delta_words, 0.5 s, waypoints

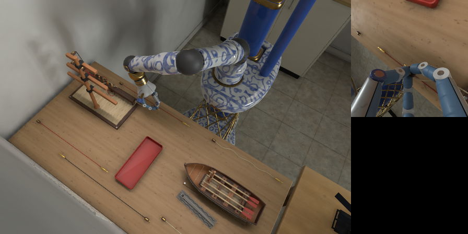R -39 1071 626, 42 84 -35, -65 55 53, 5, tips 0 -7 143, 11 3 144, -12 3 144. Base. Camera 1152, 5 88 47, 100 -6 0

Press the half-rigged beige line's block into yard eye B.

R left 24 up 115 away 34 tipaway 2 cw 26 tipleft 3 close 5t500504498i480496489m520496489 B500500500
